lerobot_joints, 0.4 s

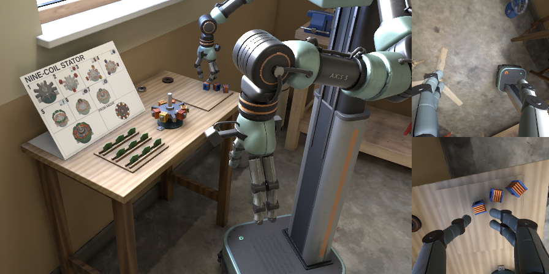R joints -33 47 82 51 -52 -131, 209 -526 71, -1 0 -100, -55 84 0, 32, tips 0 -25 146, 12 24 146, -12 24 146. L joints 18 54 85 53 -105 86, 465 546 376, 0 0 -100, 0 -100 0, 126, tips 0 75 145, 12 -74 147, -12 -74 147. Torso joints 945. Base. Camera 711 1052 835, -26 -80 -54, -96 29 4
{"right_j1.pos": -32.7, "right_j2.pos": 47.1, "right_j3.pos": 81.9, "right_j4.pos": 51.5, "right_j5.pos": -52.3, "right_j6.pos": -130.8, "right_grip.pos": 25, "right_thumb_x.pos": 0.0, "right_thumb_y.pos": -25.2, "right_thumb_z.pos": 145.9, "right_index_x.pos": 11.5, "right_index_y.pos": 23.9, "right_index_z.pos": 146.3, "right_middle_x.pos": -11.5, "right_middle_y.pos": 23.9, "right_middle_z.pos": 146.3, "left_j1.pos": 18.2, "left_j2.pos": 54.4, "left_j3.pos": 84.7, "left_j4.pos": 53.2, "left_j5.pos": -105.1, "left_j6.pos": 85.6, "left_grip.pos": 100, "left_thumb_x.pos": 0.0, "left_thumb_y.pos": 75.1, "left_thumb_z.pos": 145.4, "left_index_x.pos": 11.5, "left_index_y.pos": -74.1, "left_index_z.pos": 146.5, "left_middle_x.pos": -11.5, "left_middle_y.pos": -74.1, "left_middle_z.pos": 146.5, "t1.pos": 945.0, "forward.pos": 0.0, "left.pos": 0.0, "turn_left.pos": 0.0}

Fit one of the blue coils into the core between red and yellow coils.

{"right_j1.pos": -30.7, "right_j2.pos": 44.8, "right_j3.pos": 79.1, "right_j4.pos": 50.3, "right_j5.pos": -52.2, "right_j6.pos": -133.0, "right_grip.pos": 25, "right_thumb_x.pos": 0.0, "right_thumb_y.pos": -25.3, "right_thumb_z.pos": 145.9, "right_index_x.pos": 11.5, "right_index_y.pos": 23.5, "right_index_z.pos": 146.7, "right_middle_x.pos": -11.5, "right_middle_y.pos": 23.4, "right_middle_z.pos": 146.7, "left_j1.pos": 18.2, "left_j2.pos": 54.4, "left_j3.pos": 84.7, "left_j4.pos": 53.2, "left_j5.pos": -105.1, "left_j6.pos": 85.5, "left_grip.pos": 100, "left_thumb_x.pos": 0.0, "left_thumb_y.pos": 75.2, "left_thumb_z.pos": 145.4, "left_index_x.pos": 11.5, "left_index_y.pos": -74.1, "left_index_z.pos": 146.5, "left_middle_x.pos": -11.5, "left_middle_y.pos": -74.1, "left_middle_z.pos": 146.5, "t1.pos": 944.9, "forward.pos": 0.0, "left.pos": -0.1, "turn_left.pos": 0.0}
